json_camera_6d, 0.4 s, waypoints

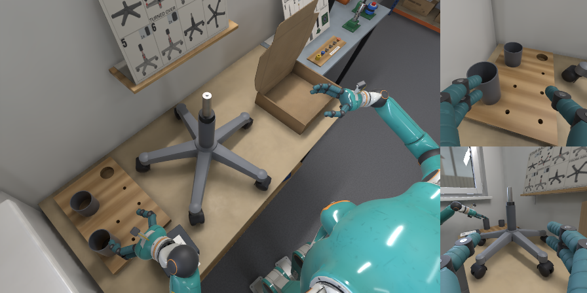R 358 -159 900, -97 9 -22, -19 -85 50, 95, tips 0 -57 146, 12 55 147, -12 55 147. L -265 238 739, -77 -12 63, 50 -73 47, 90, tips 0 54 145, 12 -53 147, -12 -53 147. Base. Camera 943, 6 -51 -86
{"right": {"position": [0.358, -0.159, 0.900], "rotation": [0.142, -0.525, -0.839, -0.194, -0.846, 0.496], "gripper": 0.095, "thumb": [0.000, -0.057, 0.146], "index": [0.012, 0.055, 0.147], "middle": [-0.012, 0.055, 0.147]}, "left": {"position": [-0.265, 0.238, 0.739], "rotation": [-0.407, -0.674, -0.617, 0.497, -0.730, 0.469], "gripper": 0.090, "thumb": [0.000, 0.054, 0.145], "index": [0.012, -0.053, 0.147], "middle": [-0.012, -0.053, 0.147]}, "base": [0.000, 0.000, 0.000]}

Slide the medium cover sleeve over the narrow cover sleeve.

{"right": {"position": [0.357, -0.159, 0.901], "rotation": [0.141, -0.525, -0.839, -0.194, -0.846, 0.497], "gripper": 0.094, "thumb": [0.000, -0.057, 0.146], "index": [0.012, 0.055, 0.147], "middle": [-0.012, 0.055, 0.147]}, "left": {"position": [-0.291, 0.297, 0.732], "rotation": [-0.434, -0.643, -0.631, 0.422, -0.764, 0.488], "gripper": 0.090, "thumb": [0.000, 0.054, 0.145], "index": [0.012, -0.053, 0.147], "middle": [-0.012, -0.053, 0.146]}, "base": [0.000, 0.000, 0.000]}
